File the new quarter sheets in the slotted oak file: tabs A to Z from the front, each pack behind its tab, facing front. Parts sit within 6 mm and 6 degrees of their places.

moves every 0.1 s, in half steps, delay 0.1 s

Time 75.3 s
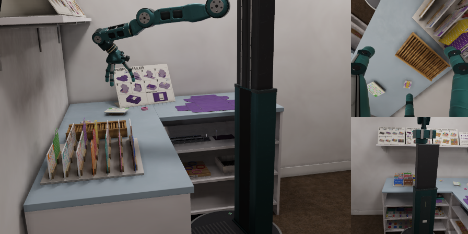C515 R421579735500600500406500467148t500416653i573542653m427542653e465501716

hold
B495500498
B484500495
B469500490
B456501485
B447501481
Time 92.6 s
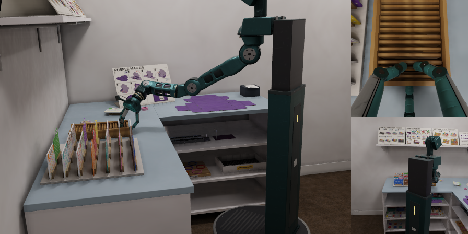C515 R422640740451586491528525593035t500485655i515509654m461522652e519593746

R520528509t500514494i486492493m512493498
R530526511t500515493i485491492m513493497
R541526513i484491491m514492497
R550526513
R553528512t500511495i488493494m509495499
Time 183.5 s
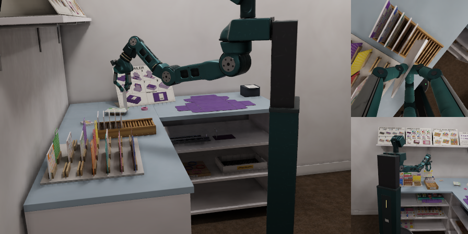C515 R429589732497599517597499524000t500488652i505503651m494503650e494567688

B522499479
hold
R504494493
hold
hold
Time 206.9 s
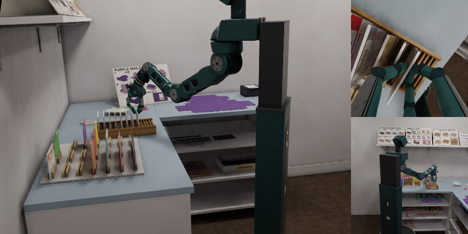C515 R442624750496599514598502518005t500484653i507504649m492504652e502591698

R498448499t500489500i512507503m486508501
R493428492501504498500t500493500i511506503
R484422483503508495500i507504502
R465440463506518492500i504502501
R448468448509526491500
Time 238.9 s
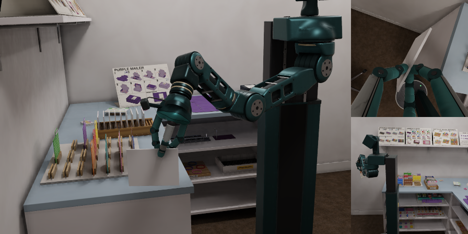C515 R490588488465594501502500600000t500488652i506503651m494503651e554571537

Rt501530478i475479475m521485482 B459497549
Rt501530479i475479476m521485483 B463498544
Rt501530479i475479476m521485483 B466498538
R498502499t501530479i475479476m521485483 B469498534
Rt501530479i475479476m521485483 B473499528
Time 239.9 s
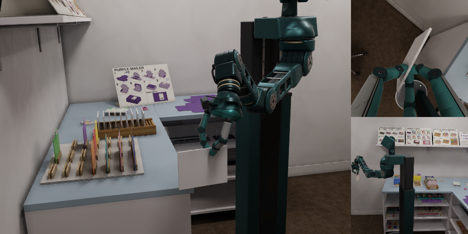C515 R521588488467594491472500596000t500488652i506503651m494503651e568571554

Rt501530479i476478476m520485484 B498500502
Rt501531479i476478476m520485484 B500500498
Rt501531479i476478476m520485484 B501500492
Rt501531479i476478476m520485484 B500500485
Rt501531478i476478476m520485484 B500500479
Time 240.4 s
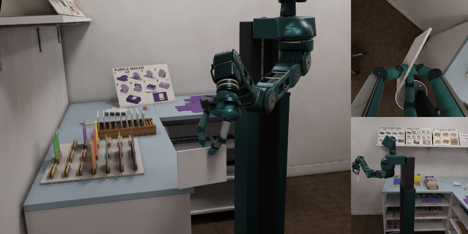C515 R519588490467594491473499596000t500488652i506503651m494503651e566571556

R496498503t501531478i476478476m520485484 B500500472
Rt501531478i476478476m520485484 B500500465
Rt501531478i476478476m520485484 B500500459
Rt501531478i476478476m520485484 B500500453
R499500502t501531478i476478476m520485484 B500500448
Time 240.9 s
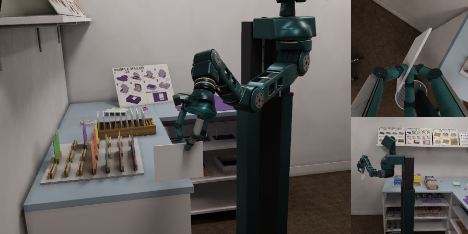C515 R502588501466594495484499599000t500488652i506503651m494503651e557571561

Rt501531478i476478476m520485484 B499500444
Rt501531478i476478476m519485484 B499500439
Rt501531478i476478476m519486484 B500500434
R499498502t501531478i476478476m519486485 B500500430
Rt501531478i476478476m519486485 B499500427
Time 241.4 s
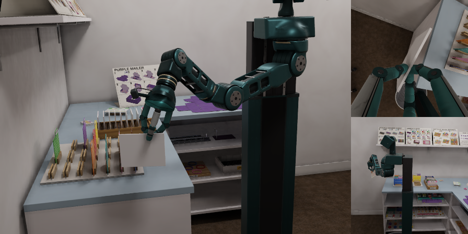C515 R474588528466594503506500600000t500488652i506503651m494503651e540571574

Rt501531478i476478476m519486485 B499499424
Rt501531478i476478476m519486485 B500499421
Rt501531478i476478476m519486485 B500499419
Rt501531478i476478476m519486485 B499499418
Rt501531478i476478476m519486485 B499499416
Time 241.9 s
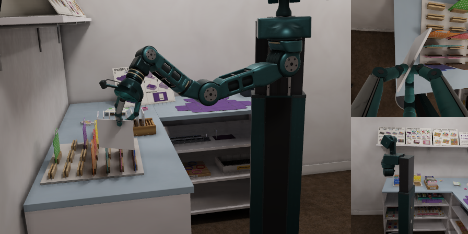C515 R447588571468594512535500594000t500488652i506503651m494503651e524571596

Rt501531478i476477476m519486485 B499499415
Rt501531477i476477476m519486485 B499499415
Rt501531477i476477476m519486485 B499499415
Rt501531477i477477476m518486485 B500499415
Rt501531477i477477476m518486485 B500499416
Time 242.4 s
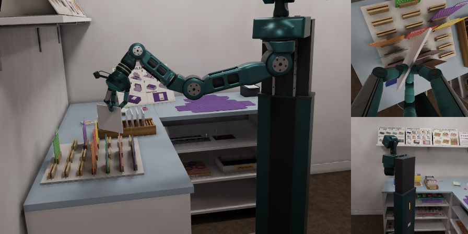C515 R433588625473594522563500578000t500488652i506503651m494503651e514571625

Rt501531477i477477476m518486485 B499499419
Rt501531478i477477477m518486486 B498499422
Rt501531478i477477477m518486486 B499499423
Rt501531478i477477477m518486486 B499499426
Rt501531478i477477477m518486486 B499499430
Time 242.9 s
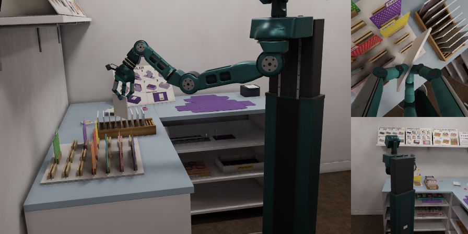C515 R437588679481594529583500555000t500488652i506503651m494503651e514571654

Rt501531478i477477477m518486486 B499499434
Rt502531477i477477476m518486486 B499499438
Rt502531477i477477476m518486486 B499499444
Rt502531477i477477476m518486486 B499499448
R499500497t502531477i477477476m518486486 B499499453
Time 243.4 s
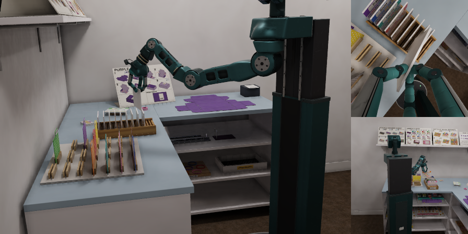C515 R451588719489594533594500533000t500488652i506503651m494503651e520571676

Rt502531477i477477476m518486486 B499499459
Rt502531477i477477476m517486486 B499499464
Rt502531477i477477476m517486486 B499499470
R501498498t502531477i477477476m517486486 B499499476
R499498497t502531477i477477476m517486486 B499498483
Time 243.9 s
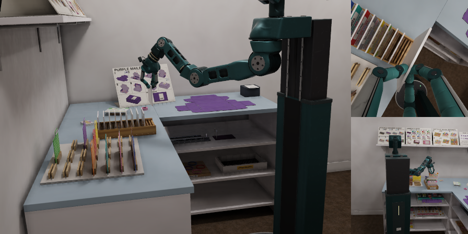C515 R465588742494594534598500519000t500488652i506503651m494503651e527571689

Rt502531477i477477476m517486486 B499498489
Rt502531477i477477477m517486487
R499500497t502531477i477477477m517486487
Rt502531477i477477477m517486487
Rt502531477i477477477m517486487
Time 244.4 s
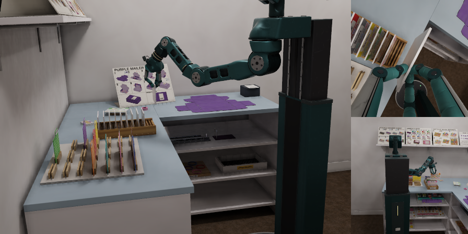C515 R468588746495594534599500515000t500488652i506503651m494503651e528571691

Rt502531477i477477477m517486487
Rt502531477i477477477m517486487
Rt502531477i477476477m517486487
Rt502531477i477476477m517486487
R500498500t502531477i478476477m517486487
Rt502531477i478476477m517486487
R498502499t502532477i478476477m516486487 B500500500
R485514490t502532477i478476477m516486487
R468526479500498500500t502532477i478476477m516486487
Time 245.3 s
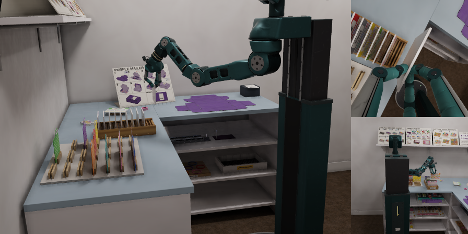C515 R468588746495594534599500515000t500488652i506503651m494503651e528571691

R459532474500496500500t502532477i478476477m516486488
R461536475t502532477i478476477m516486488
R476556485502498501500t502532477i478476477m516486488
R494578494t502532477i478476477m516486488
R500582500t502532477i478476477m516486488
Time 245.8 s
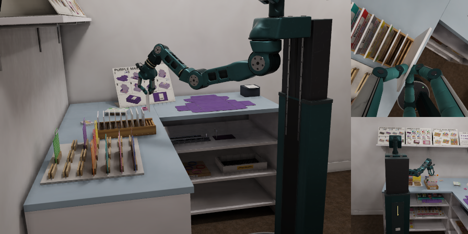C515 R460599741495594534599499517000t500488652i506503651m494504651e525574686

R500574500499500502500t502532477i478476477m516486488
R500556500t502532477i478476477m516486488
R502538501t502532477i478476477m516486488
R500530500t502532477i478476477m516486488
R500530500t502532477i478476477m516486488
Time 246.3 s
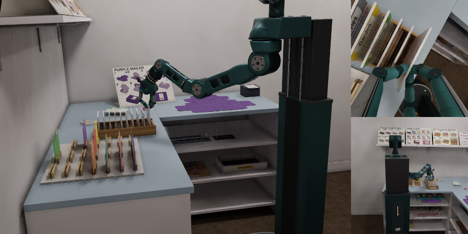C515 R460616741494594534598500517000t500488652i506503651m494504651e528584684

R501528498t502532477i478476477m516486488
R501526498t502532477i478476477m516486488
R500516500t502532477i478476477m516486488
Rt502532477i478476477m516486488
Rt502532477i478476477m516486488
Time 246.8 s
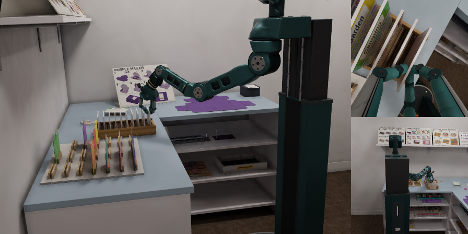C515 R460623741494594534598500517000t500488652i506503651m494504651e529587683

Rt502532477i478476477m515486488
Rt501526482i480481482m513489491
R500502500t501511495i493492495m505496497
R500504500t500499500i501500500m499500500
R501504498t500499500
R501504498t500499499i501501499m499501499
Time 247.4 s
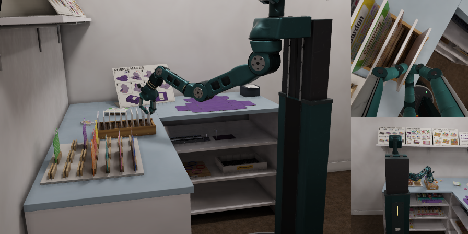C515 R460624741494594534598500517002t500487653i506504652m493504651e529587683

Rt500499499i502501500m498501500
R500498500t500496499i505503500m494503500
R500474500t500489500i514508501m487508501
R499444497t500488500m487507501
R497422485501504498500t500494500
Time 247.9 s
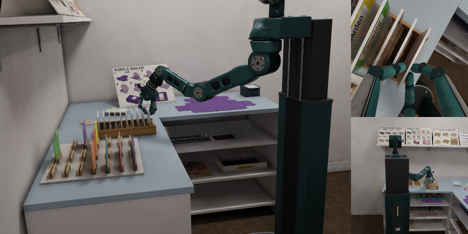C515 R460622741494594534598500517016t500480652i512507652m487507651e529587684

R493416467500508496500
R490436438499516493500
R486466411499524493500
R487488396501528494500
R491498393502532496500
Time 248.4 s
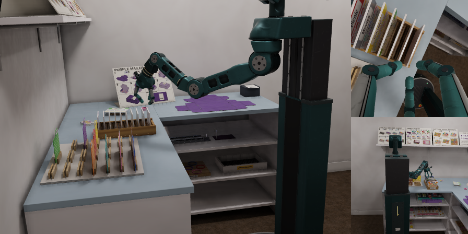C515 R458605728501594534600497506034t500474652i522513652m478513652e523583678

R494506395502534501500
R500510398501534503500
R503512413500528504500
R502512433502522505500
R502508462500514504500
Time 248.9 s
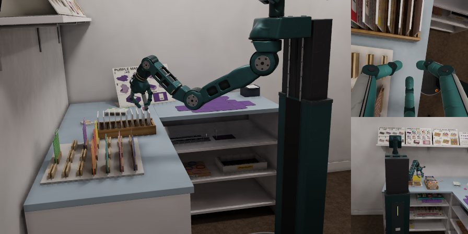C515 R457607701510594533597498477034t500474652i522513652m478513652e518591659

hold
R500500500
hold
hold
B505500507
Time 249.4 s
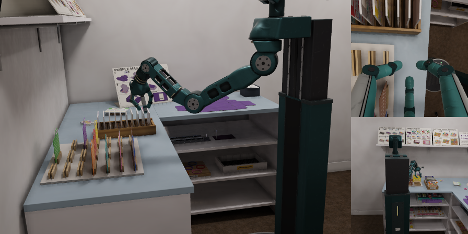C515 R457608696510594533596500471034t500474652i522513652m478513652e518593656

B513500521
B523501538
R494504494 B532502554
R493502492 B539502564
B543503570
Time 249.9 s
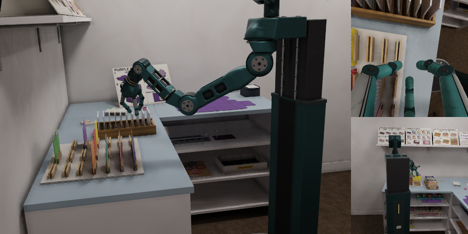C515 R444608679506594533598500480034t500474652i522513652m478513652e509593645

B544503574
B544504572
R503500499 B541503566
R501500498 B536503556
B528502544
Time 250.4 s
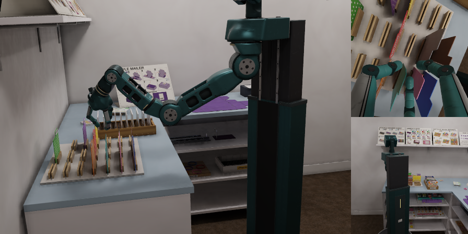C515 R418608625498594534600500506034t500474652i522513652m478513652e490593609

B519502529
R505496507 B509501513
R504496509
R503498508
R501500503500500500500
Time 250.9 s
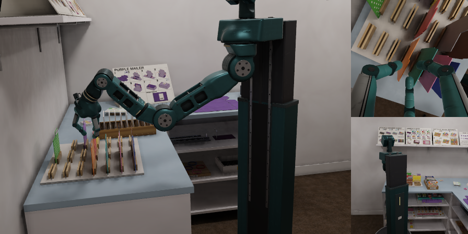C515 R412608604495594534599500516034t500474652i522513652m478513652e485593595

hold
hold
hold
hold
R504520497i499499500m501500500
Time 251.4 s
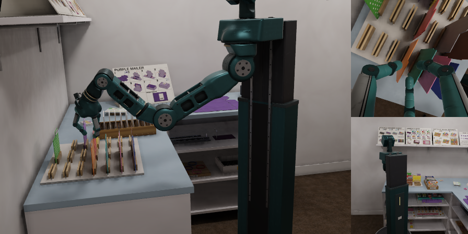C515 R413608604495594534599500515034t500474652i522513652m478513652e485593595

R504538493500498500500t500504500i496497500m504498500
R502542492
R498534495t500504500i496497500m504498500
R498526499t500504500i495497500m504498500
R497514501t500504500m504498500
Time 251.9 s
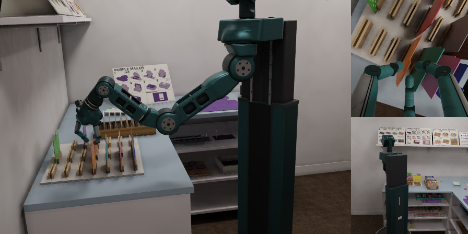C515 R413616603495594534599500516026t500478652i518510653m481511652e488598595

R497506501t500504500i495497500m504498500
R500504500t500504500i495497500m504498500
Rt500504500i495497500m504498500
Rt500504500i495497499m504498500
Rt500504500i495497499m504498500
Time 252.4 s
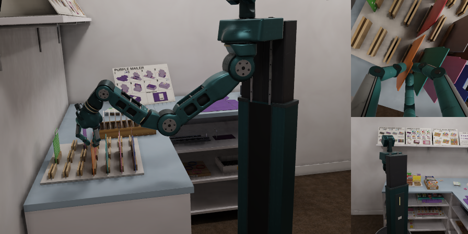C515 R413618603495594534599500516013t500484652i511506653m487508652e489599595

Rt500504500i495497500m504498500
Rt500504500m504497500
Rt500499500i496498500m504497500
Rm505497500
Rt500506497i492496495m506496496
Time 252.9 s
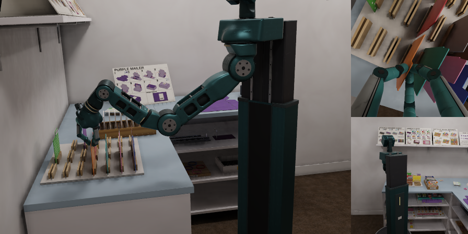C515 R413618603494594534599500516003t500488653i507504654m492505653e489599595

Rt500517491i480488485m518489486
R500496500t500525485i470483473m528484474
R500478500t500526483i467481469m531482471
R500456500t500525484i468482470m530483473
R498426499
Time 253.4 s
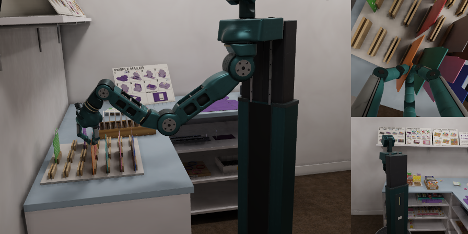C515 R413616603495594534599500516000t500490651i505503652m494503651e488598595

R500404500
R500394500
R500396504
R496408525501500498500
R493426553502500496500
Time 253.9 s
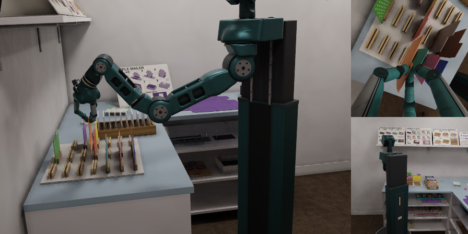C515 R412592603494594534599500516000t500491651i505503652m494503651e480583594

R491456581501498494500
R491480599501498494500
R493492607501498494500
R498494607503498495500
R505496607502498496500
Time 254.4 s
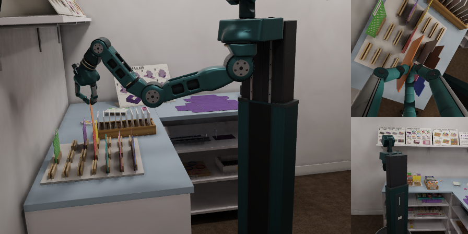C515 R410581625499594535598495518000t500491651i505503652m494503651e475572607

R507494606499498497500
R512494606499498497500
R516496606501498498500
R519498605501498498500
R522496604
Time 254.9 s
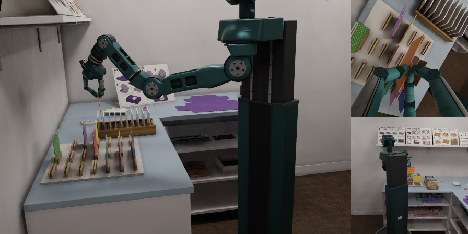C515 R413580655501593536598491519000t500491651i505503652m494503651e477569626

R527496603498500499500
R533498601
R537498601500498500500
R540498600500498500500
R543500598
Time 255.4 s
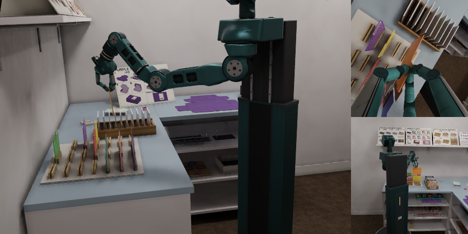C515 R421579683502594535597490520000t500491651i505503652m494503651e482565644

R548500598499500502500
R552500595498500504500
R555502592
R559504590500500504500
R561504586500500504500
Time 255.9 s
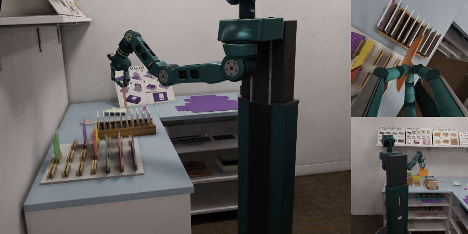C515 R434579709501594534597492521000t500491651i505503652m494503651e492562660

R564504584500502504500
R567504583500502504500
R572506581500502504500
R573506577501502507500
R564504563
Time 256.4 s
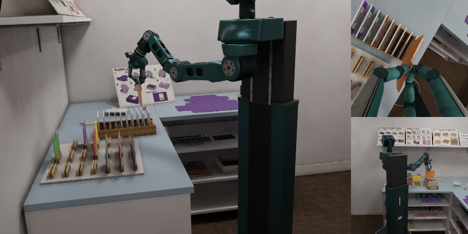C515 R452581732497594533598496520000t500491651i505503652m494503651e505561673

R551504545500502504500
R528500524
hold
hold
R498500499
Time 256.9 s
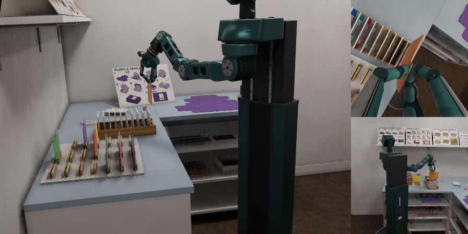C515 R463582743494594533598500519000t500491651i505503652m494503651e513561678

R500504500
R499528502504502500500
R499558502507506499500
R500580500
R498586499
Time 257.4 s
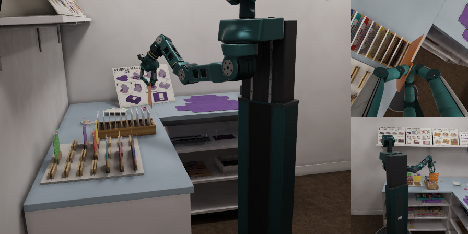C515 R463588743495593536599499516000t500491651i505503652m494503651e513567677

R500582500
R500574500
R500554500
R501536498
R501530498
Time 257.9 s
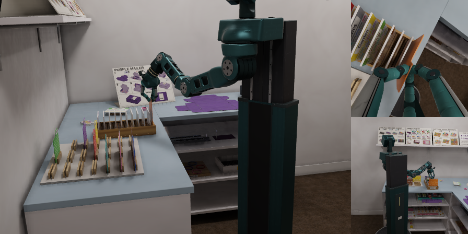C515 R462608744495593536599499516000t500491651i505503652m494503651e515580674

R500530500
R500528500
R501526498
R500516500
R500504500
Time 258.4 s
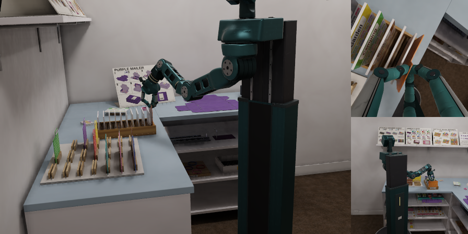C515 R463616743495593536599499516000t500491651i505503652m494503651e516584672

hold
hold
R500502500t500519488i475485479m523487481
R500504500t500507497i491495495m509495495
R500504500t500499500i501500500m499500500
R500504500t500499500
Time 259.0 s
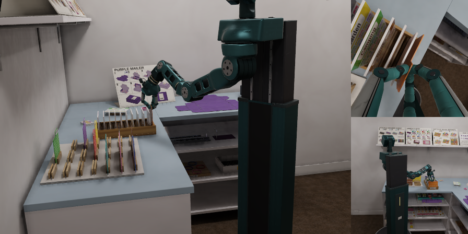C515 R462617743495593537599499516000t500490652i505503653m494504652e516584672

Rt500499499i501501499m499501499
R500496500t500499499i501501499m499501499
R499470497t500495500i506503500m495503500
R493444492t500487500i512507500m490506501
R471444469500502496500t500485501i514508500m488507501
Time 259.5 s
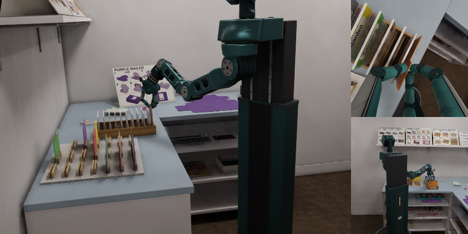C515 R462613743495593537599499516009t500485652i510506652m490506651e516584672

R448460441497504492500t500492501m490506501
R435478422497504492500
R434488415498506495500
R438494413498506495500t500501500
R440494412498506495500
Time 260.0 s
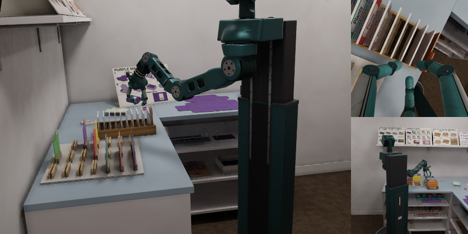C515 R448606725501594535599494512034t500474653i522513652m478513653e505581666

R444496409498506495500
R448496407500508496500
R451498404501508498500
R455500401501508498500
R459500402500508500500
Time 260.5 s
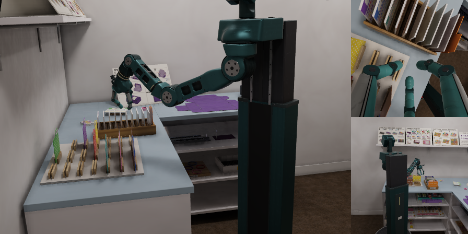C515 R433605700507593535599491505034t500474653i522513652m478513653e494584651

R462502401501508503500
R465504400501508503500
R468504397501508503500
R474506396501508503500
R478506396500510504500
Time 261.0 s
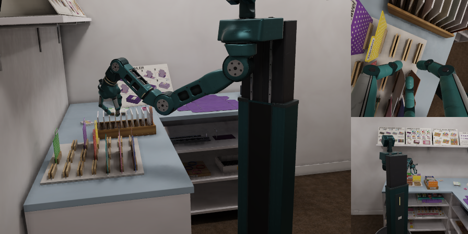C515 R424606672508593535600493498034t500474653i522513652m478513653e487589634

R480506397499510506500
R485506399501510507500
R489506413501508507500
R493506431499506506500
R496502464
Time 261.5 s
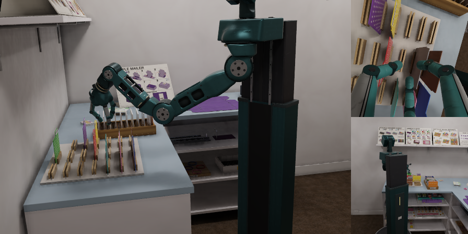C515 R419607646505594535599499489034t500474653i522513652m478513653e485594618

R499500488
R500500500
hold
B499500501
B493500510
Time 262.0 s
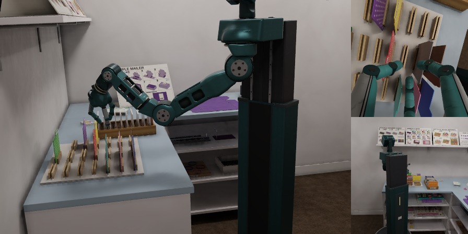C515 R419607643504594534599500488034t500474653i522513652m478513653e485594615

B480500527
R504498502 B467498550
B458497569
R507494499 B454496574
R501498498 B455496570
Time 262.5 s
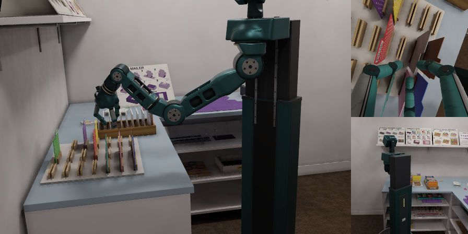C515 R428607635500594535600500501034t500474653i522513652m478513653e495594615

B462496561
R496504500 B473497544
B486498523
R496502498
R496502498
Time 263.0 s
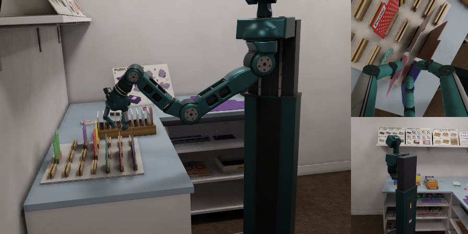C515 R438607623494594534599500516034t500474653i522513652m478513653e509594614

hold
R501500503
hold
hold
hold
